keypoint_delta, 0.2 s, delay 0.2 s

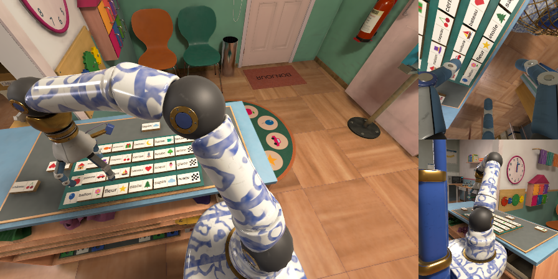R -339 473 255, 0 99 -11, 17 -10 -98, 103, tips 0 -59 147, 51 30 147, -51 30 147. Base. Camera 663, 0 79 62, 100 0 0

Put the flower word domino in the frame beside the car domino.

R500497500499501504500500495t500500500i500500500m500500500 B500500500
